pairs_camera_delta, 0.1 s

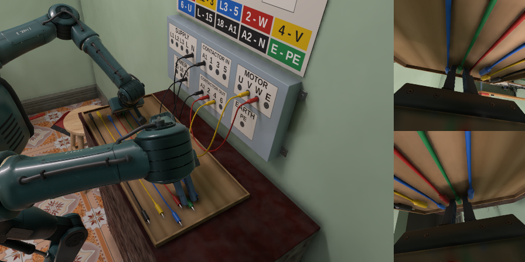R -23 180 741, 32 95 2, 84 -29 46, 17. L -282 -76 1048, -40 22 89, -84 29 -45, 17. Base. Camera 1465, 5 -79 -62

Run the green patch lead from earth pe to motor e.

R: position x=+0 y=+0 z=+0 grip=-15 | L: position x=+0 y=+0 z=+0 grip=-15 | base forward=+0 left=+0 turn_left=+0.0
